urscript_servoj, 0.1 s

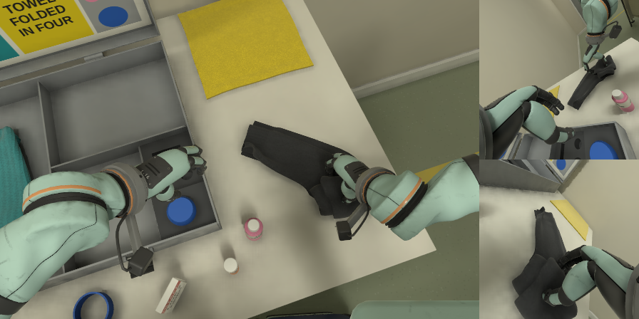R joints 130 50 -101 129 83 -78 125, 475 -18 25, -2 0 -100, 97 26 -2, 40, tips 13 11 104, 18 64 105, 3 64 105. L joints 99 115 -59 134 129 -55 19, 454 241 163, 11 -10 -99, -73 67 -15, 35, tips 12 -15 104, 18 -63 106, 3 -63 105. Torso joints 95. Base. Camera 283 148 666, 37 2 -93, -6 -100 -5
servoj([2.2664, 0.8791, -1.7626, 2.2590, 1.4501, -1.3609, 2.1736]) # right
rq_move(127) # right
set_thumb([0.013, 0.011, 0.104]) # right
set_index([0.018, 0.064, 0.105]) # right
set_middle([0.003, 0.064, 0.105]) # right
servoj([1.7240, 2.0130, -1.0246, 2.3401, 2.2524, -0.9560, 0.3246]) # left
rq_move(144) # left
set_thumb([0.012, -0.015, 0.104]) # left
set_index([0.018, -0.063, 0.106]) # left
set_middle([0.003, -0.063, 0.105]) # left
set_torso([0.095])
set_base([0.000, 0.000, 0.0000])

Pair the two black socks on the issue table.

servoj([2.2618, 0.8736, -1.7705, 2.2888, 1.3767, -1.3977, 2.2474]) # right
rq_move(111) # right
set_thumb([0.013, 0.009, 0.104]) # right
set_index([0.017, 0.067, 0.105]) # right
set_middle([0.003, 0.067, 0.105]) # right
set_base([0.000, 0.000, 0.0001])
